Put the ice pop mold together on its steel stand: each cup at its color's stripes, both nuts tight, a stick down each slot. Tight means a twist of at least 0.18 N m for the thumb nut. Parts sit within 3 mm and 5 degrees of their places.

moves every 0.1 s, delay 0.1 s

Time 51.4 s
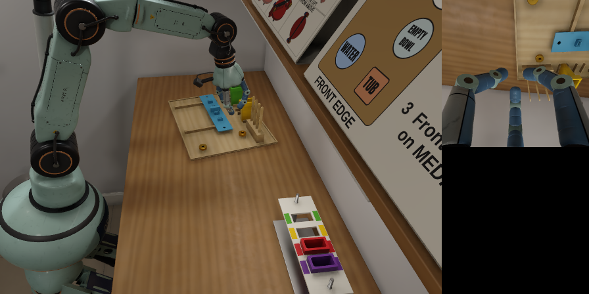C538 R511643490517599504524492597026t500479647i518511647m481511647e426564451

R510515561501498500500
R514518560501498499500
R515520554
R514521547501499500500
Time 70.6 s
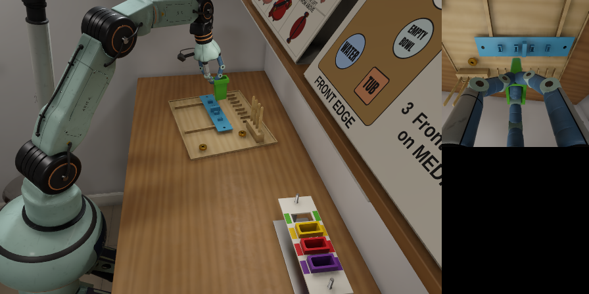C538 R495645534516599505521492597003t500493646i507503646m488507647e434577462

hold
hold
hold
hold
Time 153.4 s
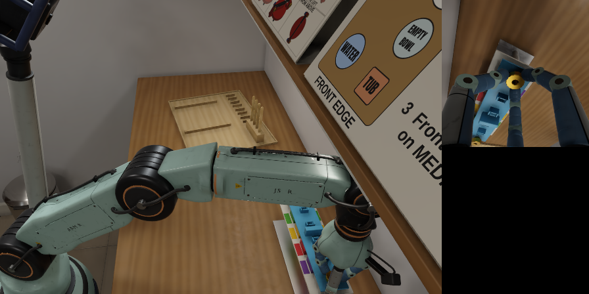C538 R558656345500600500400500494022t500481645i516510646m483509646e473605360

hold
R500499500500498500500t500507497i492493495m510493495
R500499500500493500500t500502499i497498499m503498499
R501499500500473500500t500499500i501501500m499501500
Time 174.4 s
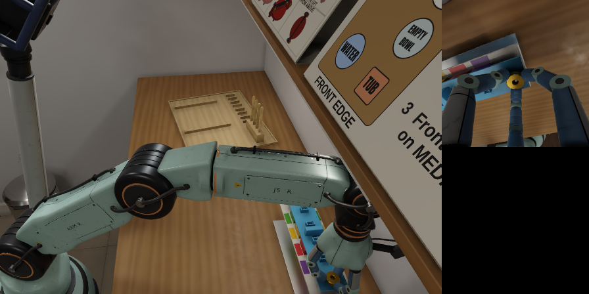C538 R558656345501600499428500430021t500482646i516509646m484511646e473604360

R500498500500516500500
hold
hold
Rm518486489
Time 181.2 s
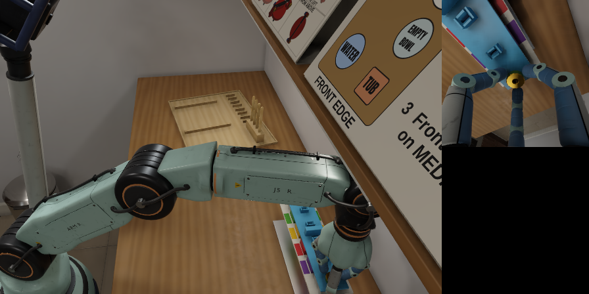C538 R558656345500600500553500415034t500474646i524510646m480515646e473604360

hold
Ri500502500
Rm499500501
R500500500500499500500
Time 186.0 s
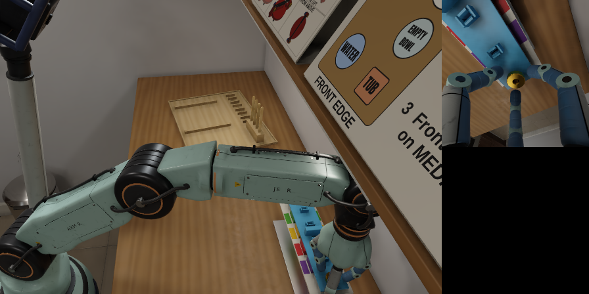C538 R558656346500600499557499418040t500472646i525513647m476515646e473604360

R500500500501465500500
R501499500501467500500
R501500500500480500500
hold
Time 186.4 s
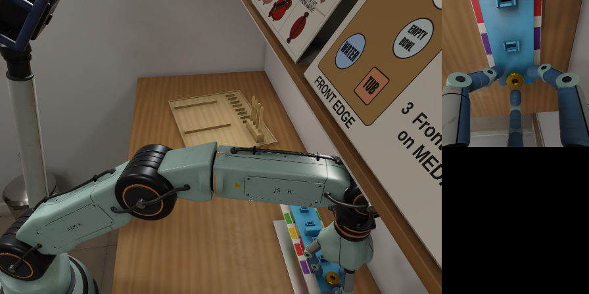C538 R558656345500600500589500455040t500472646i525513647m476515646e473605360

R499500500500499500500
hold
R500500500
Rt500504500i495498500m504497500
R500500500500501500500
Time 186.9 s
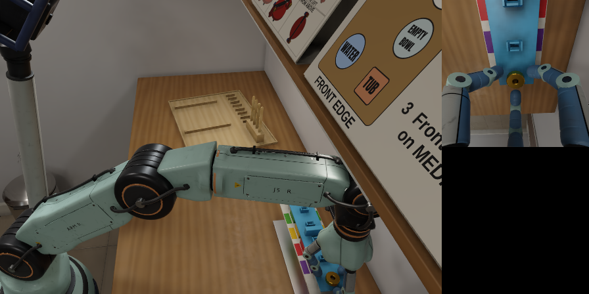C538 R558656346500600500590500456040t500472646i525513647m476515646e473604360

R500500500500502500500t500504500i495498500
R500500500500502500500t500504500i495497500m504498500
R500500500500504500500t500504500i495497500m504498500
R500500500500511500500t500504500i495497500m504498500
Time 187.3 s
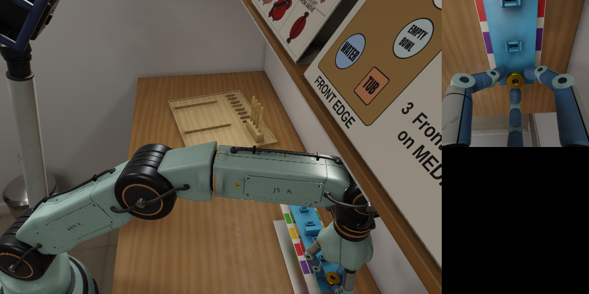C538 R558656346500600500589500454030t500477646i519511647m480512646e473604360

R500500500500519500500t500504500i499500499m504497500
R500500500500521501500t500502499i495498497m504497498
R500500500500518501500t500508497i486493493m512492494
R500501500500510500500t500511495i481490491m516490491
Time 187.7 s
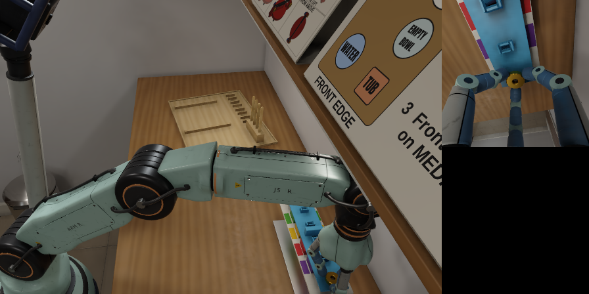C538 R558656345500600500573500432024t500480646i518509646m483511647e473605360

Rt500511495i483492492m514490492
hold
Rt500511494i482492490m515489491
R500500500500502500500t500512494i481492490
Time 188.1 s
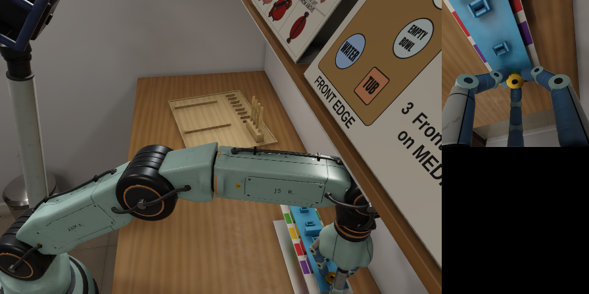C538 R558656345500600500570500428021t500481646i516508646m484511646e473605360

R500500500500512500500t500510495i483493491m513489492
R499499500500520500500t500511495i482493491m514489491
R500499500500515500500t500513494i479493489m516487490
Rt500514493i477492487m517485488
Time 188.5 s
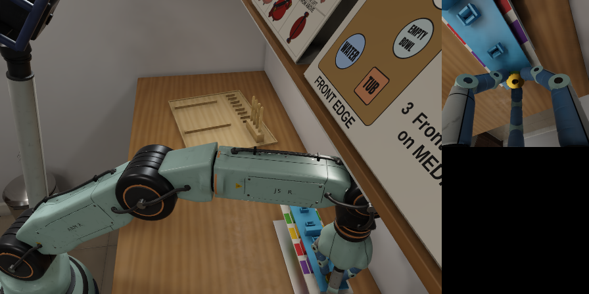C538 R558656345500600500555500416021t500481645i517507646m485512646e473605360

Rt500515493i475493487m517483488
hold
Ri475494487
hold
Rm516482488
hold
Rt500516492i474495487
hold
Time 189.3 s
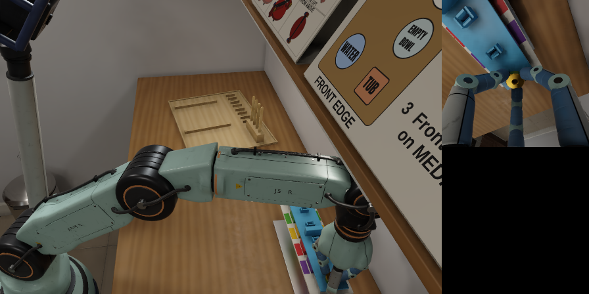C538 R558656345500600500554500416021t500481646i517506646m485511646e473605360

hold
R500499500500504500500i475495487m516481488
R500499500500506500500
R500499500500505500500
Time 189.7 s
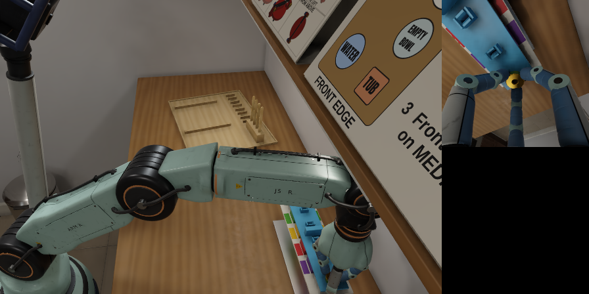C538 R558656345500600500551500414021t500481646i516507646m485511646e473605360

hold
Ri474496487m516481487
hold
hold
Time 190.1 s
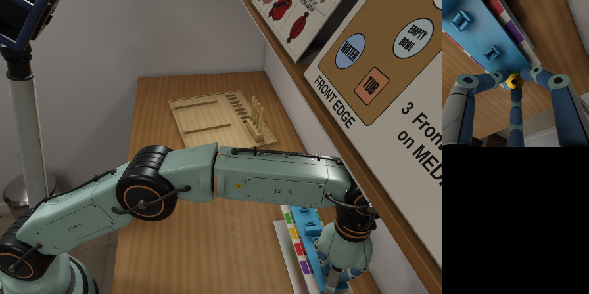C538 R558656345500600500549500413021t500481646i516507646m484511646e473605360

R499499500499506500500
R499499500499510500500
R500499500500507500500t501516492i474496487m516480487
hold
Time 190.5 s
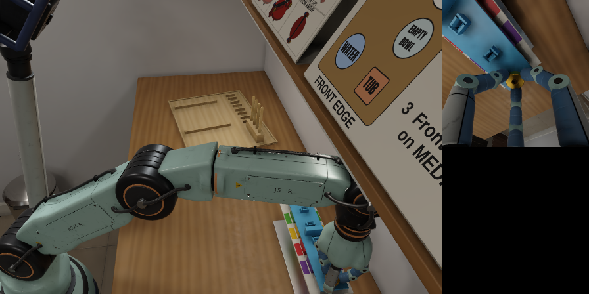C538 R558656345500600499542499409021t500481646i516508646m484510646e473605360

hold
R499499500500505500500
R499499500500507500500
R499499500500505500500
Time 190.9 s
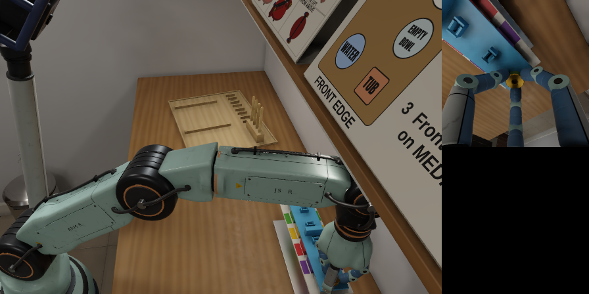C538 R558656345500600499537499407021t500481646i516508646m484510646e473605360

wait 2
Rt501512494i482494491m514488491
Rt500504498i493499497m504494497
Rt500499500i501501500m499500500
Rt500497500i502502500m497501500
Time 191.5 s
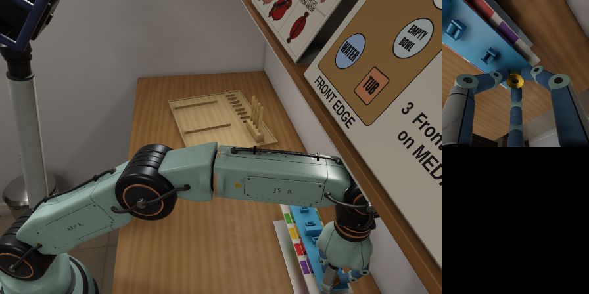C538 R558656345500600499535499406022t500480646i517507647m484511646e473605360

R500499501t500495500i503503500m495502500
Rt500491500i507507499m492503500
R500500500t500494501i507506500
Ri505504500
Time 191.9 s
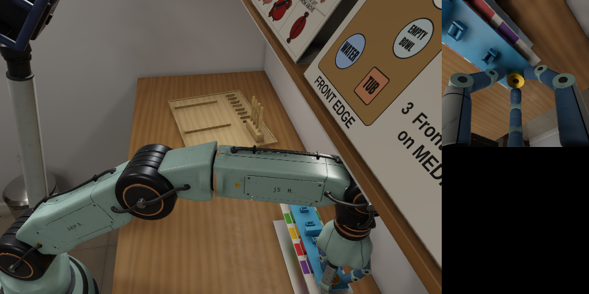C538 R558656346500600499535499406036t500473646i522512646m478513646e473605360

Ri502501500
hold
R500500500500500499500
R499498500501500492500
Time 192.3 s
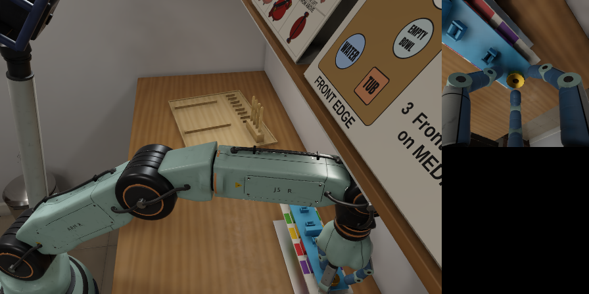C538 R558656346501600499535499406041t500472647i525514646m475515646e473604360

R498495500502498484500
R495492499500489478500
R494493499498479476500
R491494499495474484500
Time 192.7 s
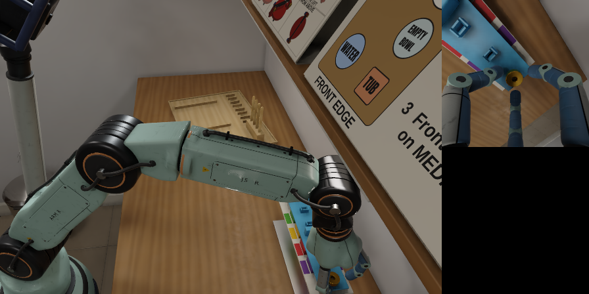C538 R558654346525597502544490411041t500472647i525514646m475515646e460590362

R487496498492474496500
R481498498491474503500
R476499500491474505500
R479498517492473503500
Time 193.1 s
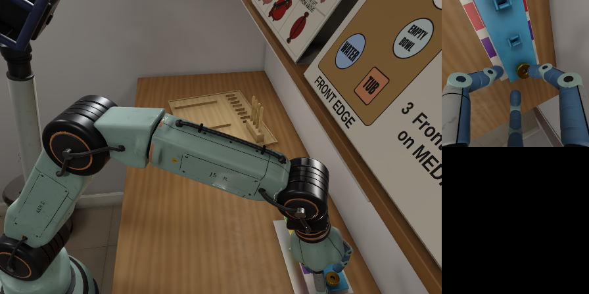C538 R549652345529596502578478441041t500472647i526514646m475515646e448581364

R486499536492471501500
R487500547489464500500
R485500552487456499500
R483499550487452499500
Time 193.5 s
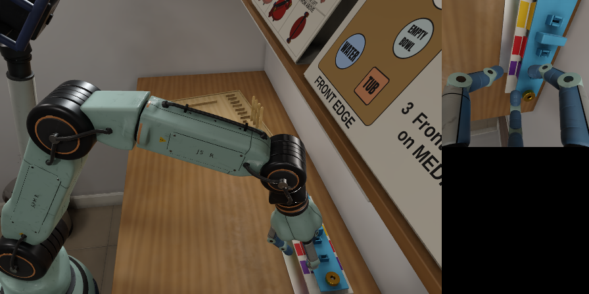C538 R543652364528596502596473495041t500472647i526514646m475515646e440577369

R482499548487451499500
R483500547487451499500
R487500547486451499500
R495500547487453499500
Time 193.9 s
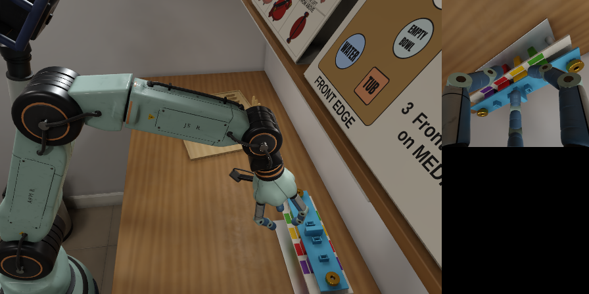C538 R536652385528596502571478567041t500472647i526514646m475515646e434574373

R504499547488454499500
R516500539489460500500
R526501528491468500500
R527502517494477499500
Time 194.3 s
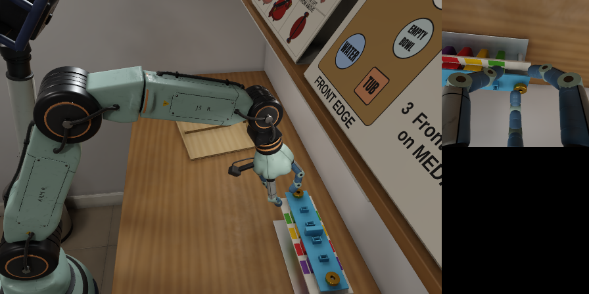C538 R540652401527596501525492597041t500472647i526514646m475515646e439577377

R522501508497485499500
R512500502499492499500
hold
hold
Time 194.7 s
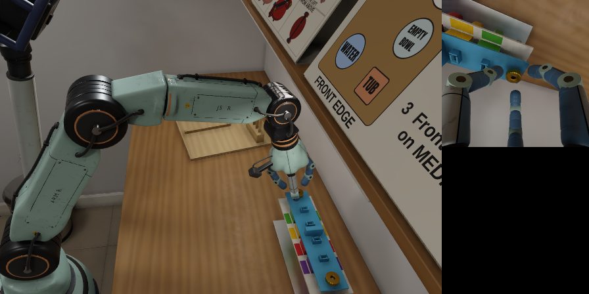C538 R548652404527596502505496600041t500472647i526514646m475515646e448582380

hold
R500500500
hold
R503501500500500501500
R508503500500501502500
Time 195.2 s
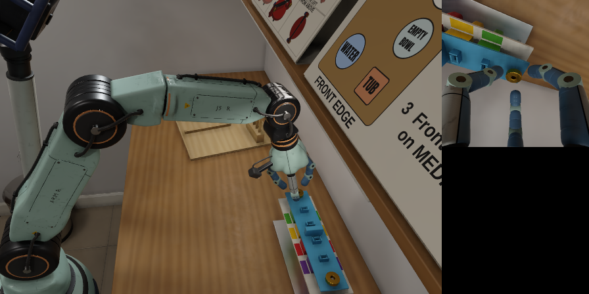C538 R548652404527596503505496600041t500472647i526514646m475515646e448582380

R510505500499501506500
R507506500498500513500
R505507500498500517500
R503507501498500516500
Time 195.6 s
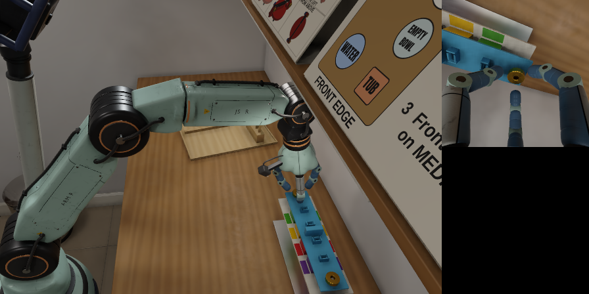C538 R551655404510599500507499600041t500472647i526514646m475515646e461592383

R501505500499500512500
hold
R499500500
hold
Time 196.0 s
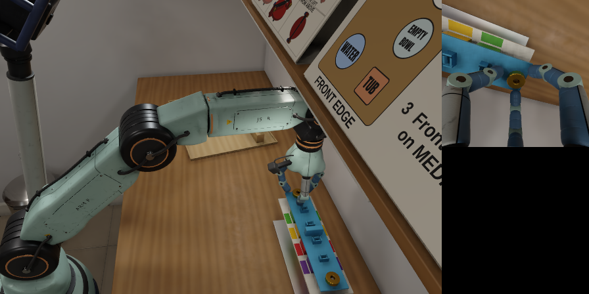C538 R551656404500600500507501600041t500472647i526514646m475515646e467599384

hold
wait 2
R500501500
hold
hold
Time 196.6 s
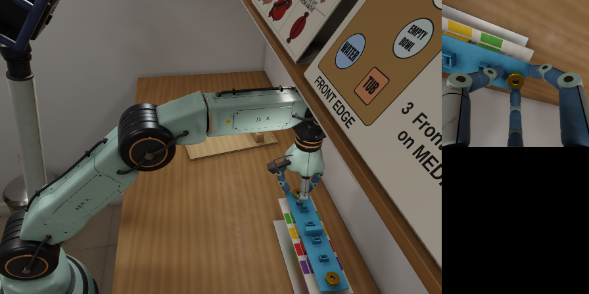C538 R551656404500600500507500600041t500472647i526514646m475515646e467599384

hold
R500500500500501500500t500505500i496498500m504498500
R501500500500502500500
R501499500500502500500t500505500
R500500500500506500500t500505500i496498500m504498500
